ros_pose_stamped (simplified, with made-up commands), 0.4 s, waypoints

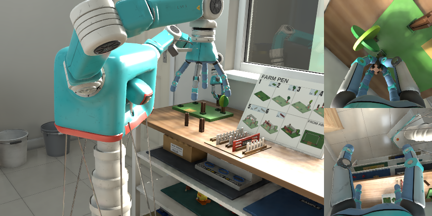R 398 -272 337, 0 0 -100, 0 100 0, 126, tips 0 -73 123, 72 0 123, 0 72 123, -72 0 123. L 336 690 92, 18 -14 -97, -57 -82 1, 10, tips 0 12 122, 12 0 123, 0 -12 122, -13 0 122. Base. Camera 550 -1124 524, -28 92 -27, 96 29 2
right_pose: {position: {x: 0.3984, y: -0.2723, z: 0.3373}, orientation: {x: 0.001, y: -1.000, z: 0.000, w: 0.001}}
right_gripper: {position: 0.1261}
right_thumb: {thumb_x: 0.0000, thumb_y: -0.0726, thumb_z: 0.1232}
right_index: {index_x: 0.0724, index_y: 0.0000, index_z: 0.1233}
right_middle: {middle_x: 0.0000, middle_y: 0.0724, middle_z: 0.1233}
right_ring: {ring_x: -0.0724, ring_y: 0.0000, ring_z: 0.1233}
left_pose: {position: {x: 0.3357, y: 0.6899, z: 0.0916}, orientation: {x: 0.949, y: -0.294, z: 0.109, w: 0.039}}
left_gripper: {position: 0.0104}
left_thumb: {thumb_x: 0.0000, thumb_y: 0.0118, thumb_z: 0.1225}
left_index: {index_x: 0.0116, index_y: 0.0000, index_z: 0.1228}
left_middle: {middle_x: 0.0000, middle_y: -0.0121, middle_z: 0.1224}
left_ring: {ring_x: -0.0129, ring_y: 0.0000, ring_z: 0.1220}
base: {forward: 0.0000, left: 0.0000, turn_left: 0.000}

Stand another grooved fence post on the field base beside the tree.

right_pose: {position: {x: 0.3986, y: -0.2723, z: 0.3372}, orientation: {x: 0.001, y: -1.000, z: 0.000, w: 0.001}}
left_pose: {position: {x: 0.3345, y: 0.6881, z: 0.0824}, orientation: {x: 0.949, y: -0.294, z: 0.109, w: 0.039}}
left_gripper: {position: 0.0004}
left_thumb: {thumb_x: 0.0010, thumb_y: -0.0102, thumb_z: 0.1075}
left_index: {index_x: -0.0194, index_y: 0.0010, index_z: 0.0978}
left_middle: {middle_x: 0.0020, middle_y: 0.0170, middle_z: 0.1005}
left_ring: {ring_x: 0.0151, ring_y: 0.0010, ring_z: 0.1020}
